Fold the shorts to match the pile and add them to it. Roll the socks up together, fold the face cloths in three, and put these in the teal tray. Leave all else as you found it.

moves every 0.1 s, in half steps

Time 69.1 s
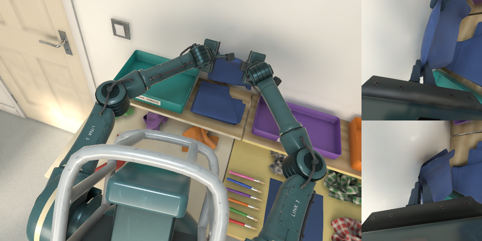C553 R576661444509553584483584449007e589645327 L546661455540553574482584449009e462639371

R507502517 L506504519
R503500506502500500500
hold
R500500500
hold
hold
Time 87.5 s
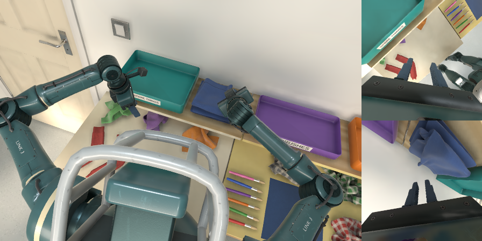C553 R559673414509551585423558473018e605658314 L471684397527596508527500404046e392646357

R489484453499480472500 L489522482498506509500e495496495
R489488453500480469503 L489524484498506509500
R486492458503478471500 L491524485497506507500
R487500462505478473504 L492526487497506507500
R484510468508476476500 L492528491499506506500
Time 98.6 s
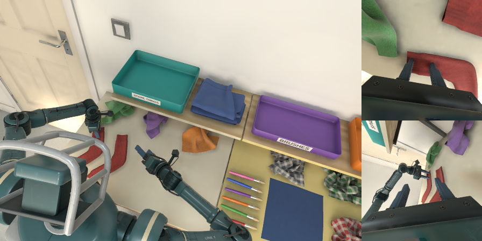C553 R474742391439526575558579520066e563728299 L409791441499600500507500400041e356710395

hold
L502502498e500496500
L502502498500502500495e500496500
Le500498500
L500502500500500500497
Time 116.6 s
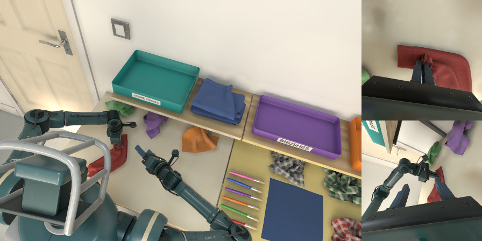C553 R474742391439526575558579520066e563728299 L439790425500600500503500400005e373711399

L498496488
L496484478
L493472471
L492460469
L490450465e478466500
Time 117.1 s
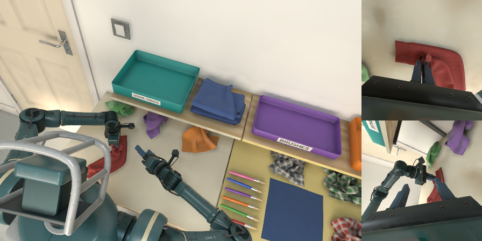C553 R474742391439526575558579520066e563728299 L438785420500600500503500400005e369708399

L488444466e475466498
L486440466
L488442466
L488440468
L486440466
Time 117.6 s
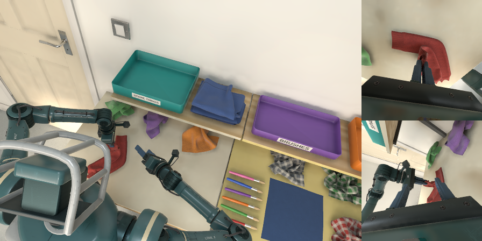C553 R474742391439526575558579520066e563728299 L435769411500600500503500400005e362700398

L488438470500502502500
L491438473500506502500
L496436478498512500500e495464497
L499434484498514500500
L502432487500516500500
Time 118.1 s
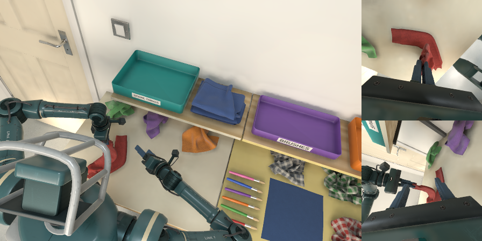C553 R474742391439526575558579519066e563728299 L433752404500600500496500400005e358692397

L502432487500518500500
L501432486500518500500
L502432487500516500500
L502432487498516500500
L502432487498518500500
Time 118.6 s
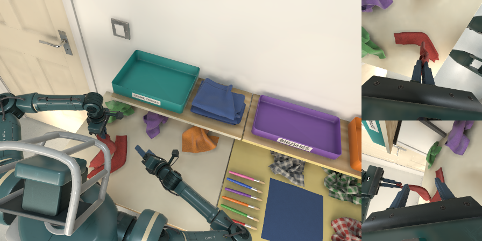C553 R474742391439526575558579520066e563728299 L433734401500600500481500402005e359684396

L502432489500518500500
L504432491500518500500e509462496
L509432496500520500500
L512432500500520500500
L514434501500522500500
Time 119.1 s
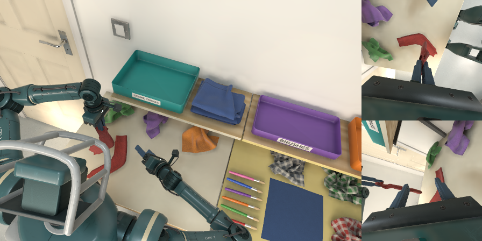C553 R474742391439526575558579520066e563728299 L435715400500600500465500406005e362676396

L515432503500522500500e521460494
L515432503500522500500e520442486
L515434503500520500500e519438480
L515438503500520500500e520452484
L513446504500518500500e518460485
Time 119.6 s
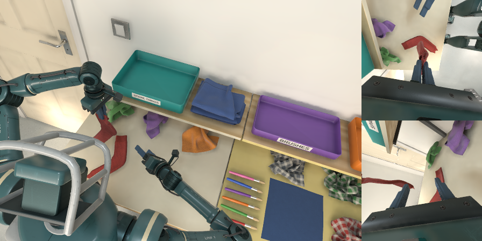C553 R474742391439526575558579519066e563728299 L439698401500600499448499415005e367663392

L511456502502514500500e514464485
L506468501502510500500e510474488
L502482502500506500500
hold
hold
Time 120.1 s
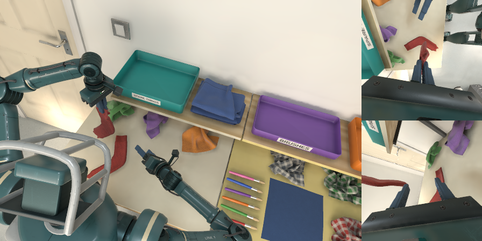C553 R474742391439526575558579519066e563728299 L441690401500600500441500419005e370657390

hold
hold
hold
hold
hold
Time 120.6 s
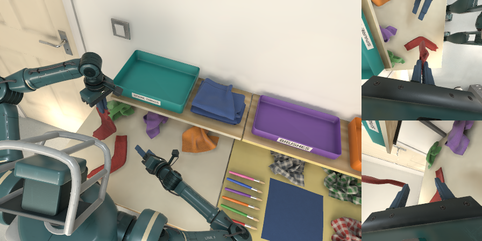C553 R474742391439526575558579520066e563728299 L441690401500600500441500419005e370657390

hold
hold
hold
hold
L499508492500496500500
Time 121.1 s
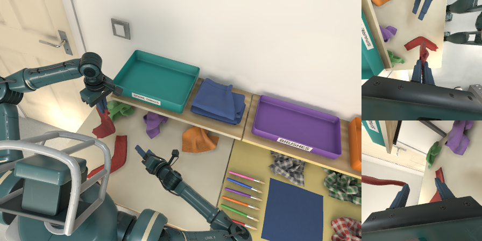C553 R474742391439526575558579519066e563728299 L441690401500600500441500419005e370657390

L495516483500490500500
L491526473500482500500
L490534467500476500500
L491540463498474500500
L489542459498472500500
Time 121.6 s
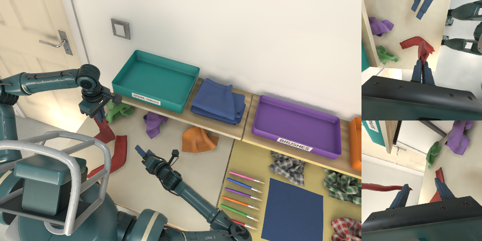C553 R474742391439526575558579520066e563728299 L439698394500600500456500410005e365659390

L488546457500470500500
L486546458500470500500e481500493
L488544457498470500500
L488544457498470500500
L487548462500472500500
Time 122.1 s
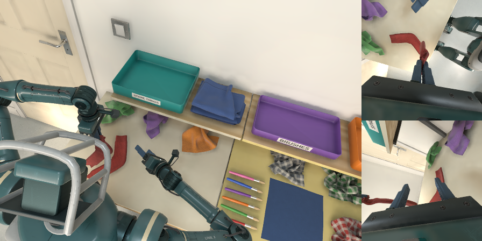C553 R474742391439526575558579520066e563728299 L435710382500600500482500402005e360660389

L488550466500474502500
L489550472500478500500
L490546477500482500500
L493538483498486500500
L496528489498490500500e500502500
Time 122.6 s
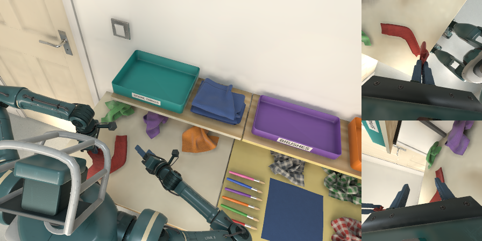C553 R474742391439526575558579519066e563728299 L432722375500600500500500400005e359663390

L500522500500494500500
L502518510
L503524518
L506528523
L509534527500498500500
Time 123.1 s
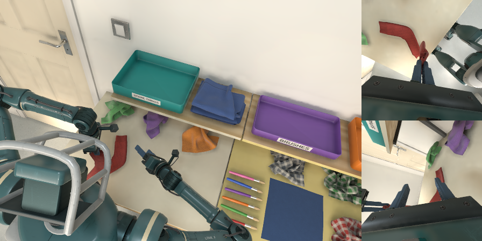C553 R474742391439526575558579519066e563728299 L433729378500600500503500400005e359665391

L509536529
L508538531
L505538530
L507538529
L507538529
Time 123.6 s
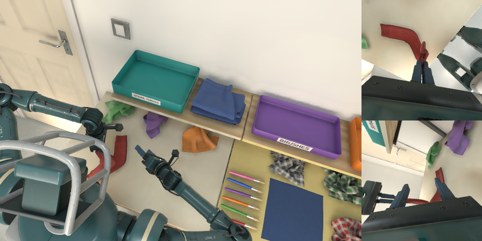C553 R474742391439526575558579519066e563728299 L435739386500600499503499400005e361671394

L508538531e508514509
L505538530e507512507
L505538530
L507540529
L508538531
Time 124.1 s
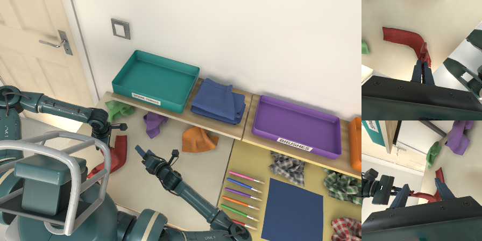C553 R474742391439526575558579519066e563728299 L437749393500600499503499400005e364676396

L507538529
L505538530
L505538530
L507538529
L507540529
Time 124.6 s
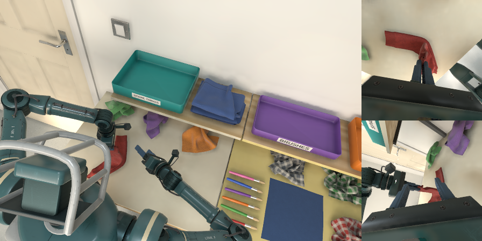C553 R474742391439526575558579519066e563728299 L439760401499600499503499400005e367682398

L505540528498500498500
L503540526e509518504
L503542526496498499500
L505542526
L504542524496500501500
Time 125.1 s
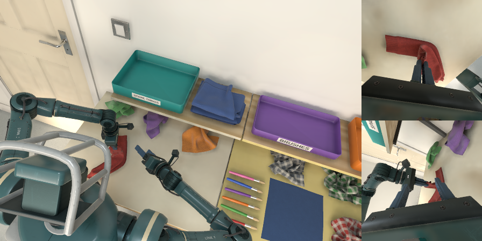C553 R474742391439526575558579519066e563728299 L440771408500600496503496400005e370688400

L502540524496500501500
L503540526496500499500
L503540528
L503538530498498498500
L502536532
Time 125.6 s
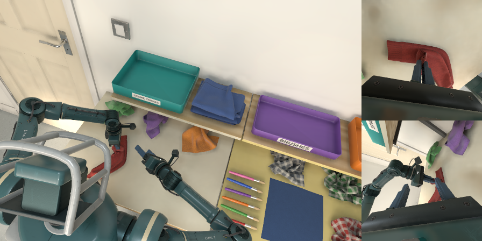C553 R474742391439526575558579519066e563728299 L440782415500600493503493400004e374696401

L500530533
L499526529e514512501
L500520524
L499516518
L498510511500500500500
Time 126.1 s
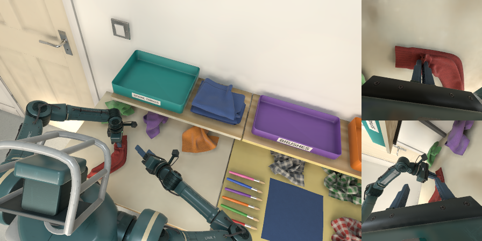C553 R474742391439526575558579519066e563728299 L440788422500600493503493400004e377700401

hold
hold
hold
L501500504500500500510
L501502506500500500511
L499506506
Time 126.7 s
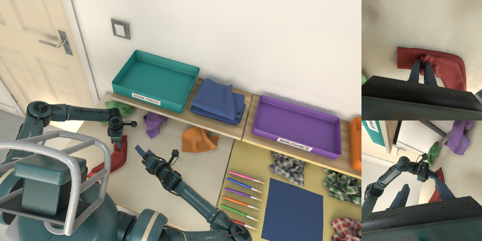C553 R474742391439526575558579519066e563728299 L440789423500600493503493400016e378700401

L499506506500500500507
L499502508
L501500508500500500506
L501500506
L499502506500500500506
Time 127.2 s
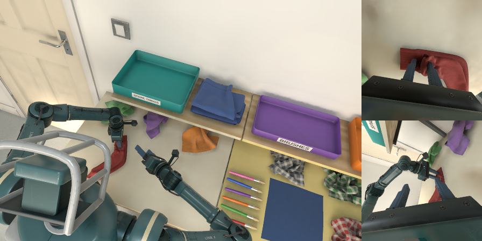C553 R474742391439526575558579519066e563728299 L440789425500600493503493400029e379701401

L499502506
L499500506500500500506
L499500508
L499500508500500500506
L499500506
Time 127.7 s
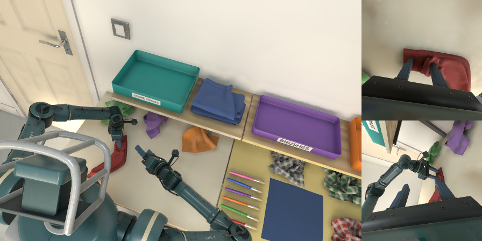C553 R474742391439526575558579519066e563728299 L440790427500600493503493400047e379702401

L499500506
L499504504
L500506502
L500508502
L500508502
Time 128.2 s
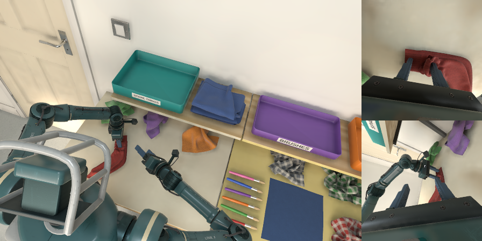C553 R474742391439526575558579519066e563728299 L440791428500600493503493400047e380703401

hold
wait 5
L500504498498500500496
L499504496496500501491
L499504494
L501504494496500501495
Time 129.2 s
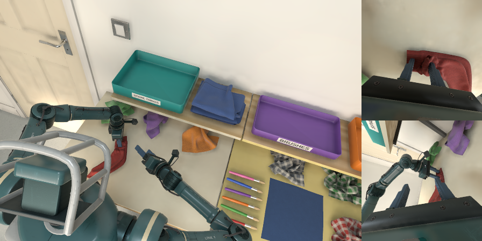C553 R474742391439526575558579520066e563728299 L440791428500600491503491400038e380703401

L501504494
L501504494496500499495
L499504494496500499500
L499504494496500499495
L499504492496500501500
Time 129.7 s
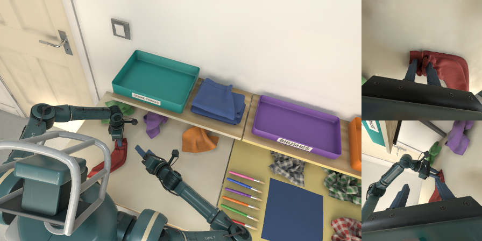C553 R474742391439526575558579520066e563728299 L440791427500599488503488401023e380704401

L499504494494500501496
L501504494494500499500
L501504494494500499495
L499504492
L499504494498500500495
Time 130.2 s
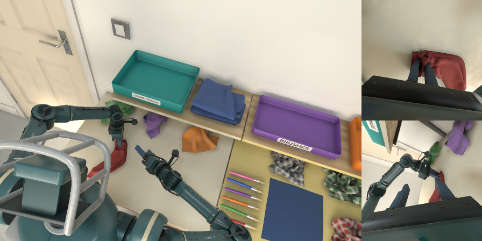C553 R474742391439526575558579520066e563728299 L440791425500599484503484401015e380704401

L499504494
L501504494500500500497
hold
L499504494
L499504494
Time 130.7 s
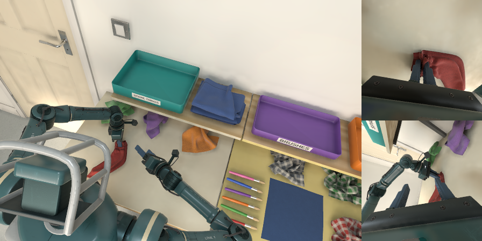C553 R474742391439526575558579520066e563728299 L440791424501599484503484401009e380704401

L499504494
hold
hold
hold
L498494490502500502500e492484499
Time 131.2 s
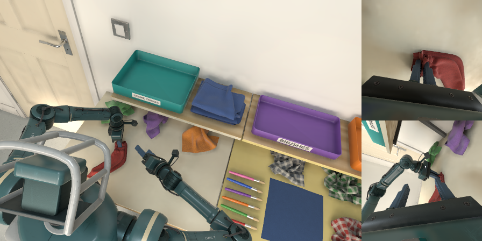C553 R474742391439526575558579520066e563728299 L440791423501599485503485401009e379704401

L496484480508500501500e484472501
L495472472512500500500
L492464469513500502500
L488454470509500503500
L486446468506500501500
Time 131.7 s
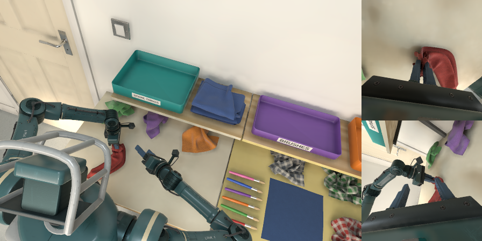C553 R474742391439526575558579520066e563728299 L438781416500600494503494400009e373696401

L484442466504500499500
L484442468504500501500
L484442468504500501500e474462490
L484442468e474460488
L485442470502500500500
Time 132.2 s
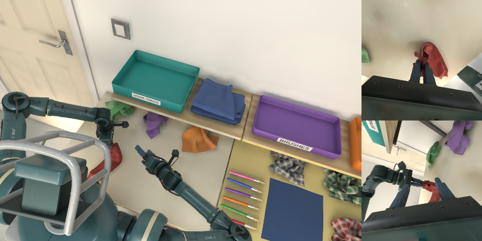C553 R474742391439526575558579520066e563728299 L434766408500600498503498400009e365686398

L487440472504502499500
L493438475502510498500
L498436478499518494500
L501434482499520492500
L503434483498520490500
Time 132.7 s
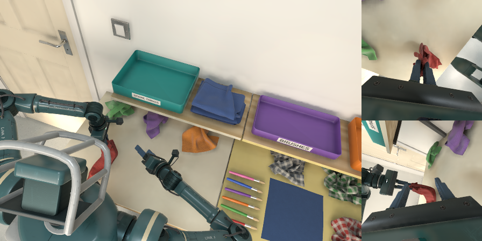C553 R474742391439526575558579520066e563728299 L433748402505600499491499400009e357679395

L503434483498522490500e477474484
L503434483499522492500
L501432482499520492500
L501434482499520492500
L503434483498520490500
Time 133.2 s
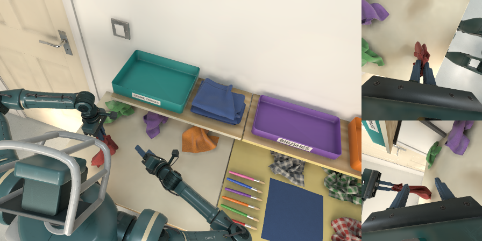C553 R474742391439526575558579520066e563728299 L433731397513599496472500404009e352674391

L505434485496522491500
L510432486494524489500e497484492
L516432487492528487500e503484495
L522434488489530486500e510488500
L525436491489530486500
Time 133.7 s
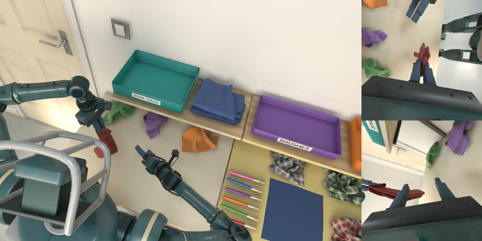C553 R474742391439526575558579519066e563728299 L437713394522596485450498413009e352670389

L525434491489530484500
L525434490489530484500
L525434490489532484500
L523436490489530486500e530488509
L521440492489528486500e530486507
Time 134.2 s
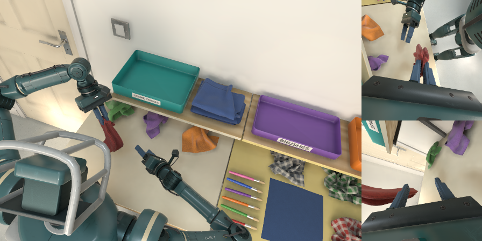C553 R474742391439526575558579519066e563728299 L444695392528591468428498431009e358668392

L519444493490526488500
L515456493492520489500
L511468494495514493500
L506484497497508496500
hold
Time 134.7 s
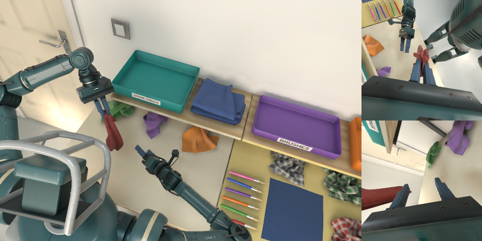C553 R474742391439526575558579519066e563728299 L447686390529587459419500442009e364667393

L500500500
hold
hold
hold
hold
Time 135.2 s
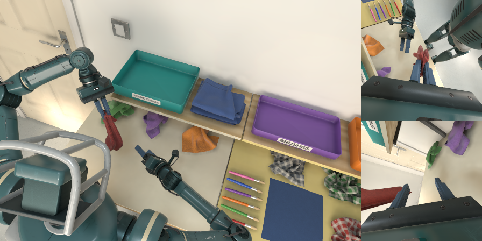C553 R474742391439526575558579520066e563728299 L447686390529587459419500441009e364667393

hold
hold
hold
hold
hold
